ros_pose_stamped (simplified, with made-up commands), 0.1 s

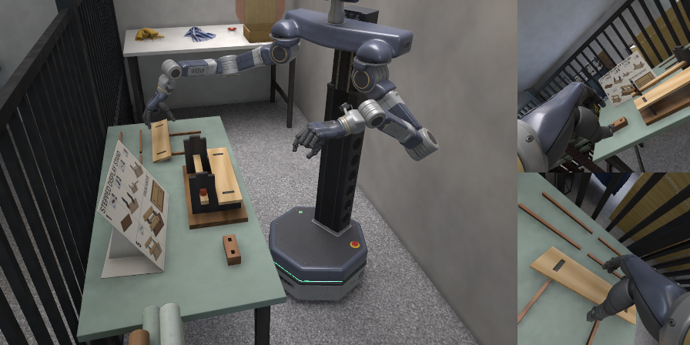R 529 -514 115, -16 10 -98, 85 -49 -19, 92, tips 15 -7 124, 24 100 125, 6 100 125, -10 40 66, -21 39 60. L 481 250 271, 47 -27 -84, -72 43 -54, 25, tips 15 -19 124, 15 -75 125, 7 -44 74, -10 -40 66, -21 -39 59. Base. Camera 1350 951 916, -58 -60 -55, -72 69 0
right_pose: {position: {x: 0.5291, y: -0.5142, z: 0.1153}, orientation: {x: -0.863, y: -0.496, z: 0.044, w: 0.086}}
right_gripper: {position: 0.0920}
right_thumb: {thumb_x: 0.0154, thumb_y: -0.0070, thumb_z: 0.1245}
right_index: {index_x: 0.0239, index_y: 0.1002, index_z: 0.1254}
right_middle: {middle_x: 0.0064, middle_y: 0.1000, middle_z: 0.1251}
right_ring: {ring_x: -0.0096, ring_y: 0.0400, ring_z: 0.0664}
right_little: {little_x: -0.0210, little_y: 0.0387, little_z: 0.0599}
left_pose: {position: {x: 0.4812, y: 0.2505, z: 0.2713}, orientation: {x: -0.477, y: 0.832, z: -0.244, w: 0.144}}
left_gripper: {position: 0.0251}
left_thumb: {thumb_x: 0.0148, thumb_y: -0.0190, thumb_z: 0.1244}
left_index: {index_x: 0.0152, index_y: -0.0745, index_z: 0.1253}
left_middle: {middle_x: 0.0067, middle_y: -0.0438, middle_z: 0.0744}
left_ring: {ring_x: -0.0097, ring_y: -0.0404, ring_z: 0.0664}
left_little: {little_x: -0.0210, little_y: -0.0395, little_z: 0.0594}
base: {forward: 0.0000, left: 0.0000, turn_left: 0.000}

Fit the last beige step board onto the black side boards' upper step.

right_pose: {position: {x: 0.5271, y: -0.5370, z: 0.0784}, orientation: {x: -0.863, y: -0.496, z: 0.048, w: 0.088}}
right_gripper: {position: 0.0913}
right_thumb: {thumb_x: 0.0155, thumb_y: -0.0069, thumb_z: 0.1245}
right_index: {index_x: 0.0239, index_y: 0.0998, index_z: 0.1250}
right_middle: {middle_x: 0.0063, middle_y: 0.0998, middle_z: 0.1251}
right_ring: {ring_x: -0.0097, ring_y: 0.0400, ring_z: 0.0665}
right_little: {little_x: -0.0208, little_y: 0.0386, little_z: 0.0598}
left_pose: {position: {x: 0.4810, y: 0.2505, z: 0.2712}, orientation: {x: -0.477, y: 0.832, z: -0.244, w: 0.143}}
left_thumb: {thumb_x: 0.0151, thumb_y: -0.0188, thumb_z: 0.1244}
left_index: {index_x: 0.0154, index_y: -0.0745, index_z: 0.1254}
left_middle: {middle_x: 0.0067, middle_y: -0.0438, middle_z: 0.0746}
left_little: {little_x: -0.0216, little_y: -0.0394, little_z: 0.0590}
base: {forward: 0.0000, left: 0.0001, turn_left: 0.000}
